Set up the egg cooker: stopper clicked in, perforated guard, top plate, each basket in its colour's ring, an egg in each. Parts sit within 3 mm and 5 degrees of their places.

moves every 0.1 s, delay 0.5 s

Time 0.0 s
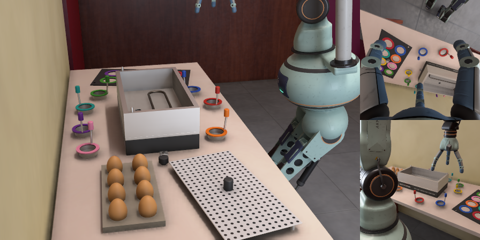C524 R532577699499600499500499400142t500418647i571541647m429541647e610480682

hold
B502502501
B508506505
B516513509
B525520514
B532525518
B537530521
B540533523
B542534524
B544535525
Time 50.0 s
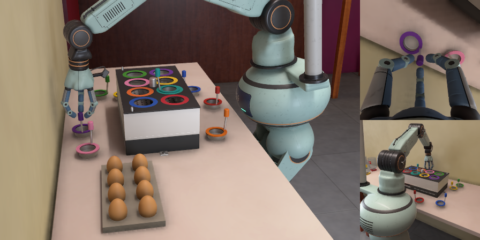C524 R418637578492600504513505401029t500478647i520511647m481511646e495538607

Rt500506500i495497500m509495500
hold
Rt500506500i494497500m504497500
Rt500506500i494497500m503498500
Rt500502499i497498499m503498499
Rt500506497i492495495m509495496
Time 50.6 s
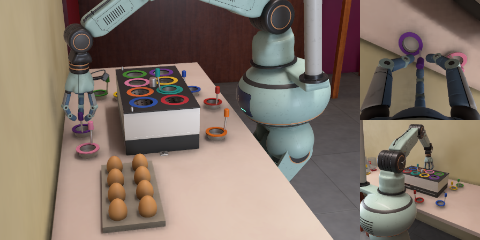C524 R418639579492600504513505401027t500479647i519511647m482511647e495538607

Rt500510494i486492491m514492491
Rt500509495i489494493m512493493
R500496500t500509495i488494493
R500489500i488493493m512494493
R501477501500504500500
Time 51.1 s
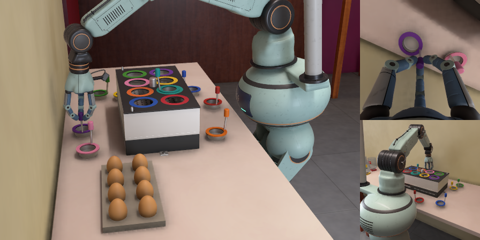C524 R418639579492600504513505401013t500485647i513508647m488507647e495538607

R502464502500509500500
R504458505500513500500t500511495i486492492m514493492
R507458509500517500500t500513494i485491491m516492491
R510459512500519499500t500514493i483490489m517491489
R513462515500519499500
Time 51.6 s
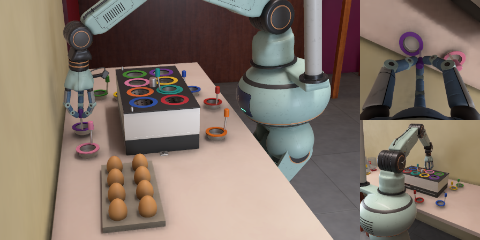C524 R418634579492600504510505401011t500486646i513507646m489506646e496535607

R516464519501519500500m517490489
R518467522501518500500
R520471524500518500500
R522474526500519500500
R523478528500519499500
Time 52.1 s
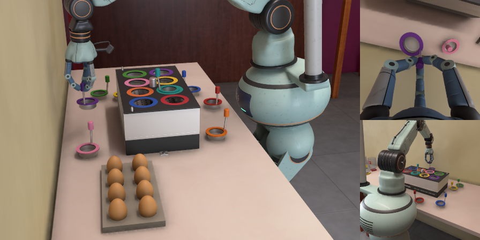C524 R422611584493600505479504402011t500486646i513507646m490506646e503521612

R525480529500518499500
R526483531501518499500
R526486531501518499500
R526490531500519499500
R527492532500519500500
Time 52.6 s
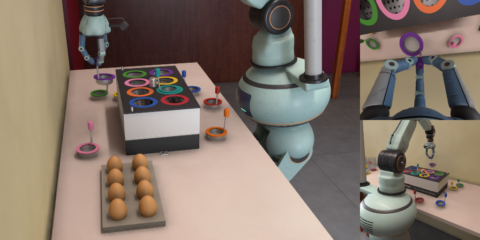C524 R434596597495600507447504416011t500486646i513507646m490505646e514505620

R527494532501518500500
R527497533501518499500
R528501533500519499500i484489490
R527504532500518500500
R527509532501518499500
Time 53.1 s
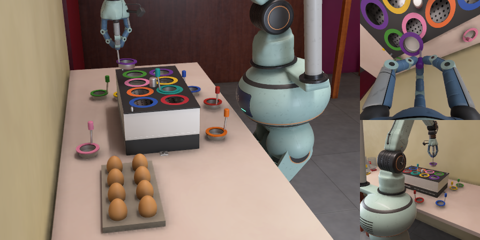C524 R449589615498600508420504440011t500486646i513507646m490505646e528493628

R526515531501518499500
R521519525500515500500
R513519515500508500500
R506515507501504499500
hold
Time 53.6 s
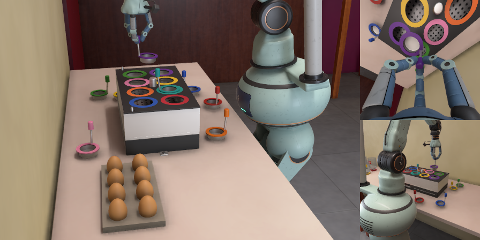C524 R464591632502600508405504470011t500486646i513507646m490505646e539487634

hold
hold
R500500500
hold
hold
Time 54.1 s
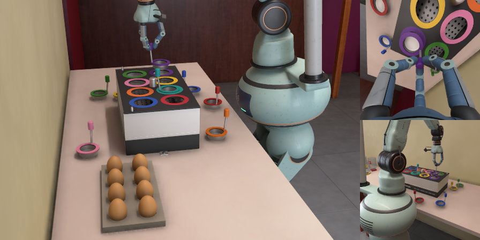C524 R470599640504600508401505486011t500486646i513507646m490505646e539487636

hold
R499503501499499497500
R498506501498499495500
R498507501499500496500
R499508501
R500511500
R501515500
